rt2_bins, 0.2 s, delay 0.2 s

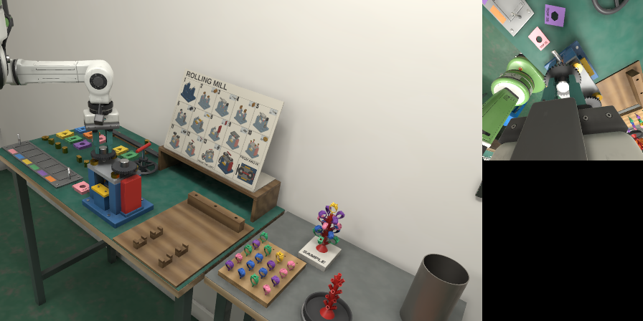R 661 160 187, 0 0 -100, 95 -32 0, 26. Base. Camera 179 -851 741, 66 59 -46, 71 -70 12

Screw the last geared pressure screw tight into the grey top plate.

0 128 128 128 130 128 42 255 128 128 128
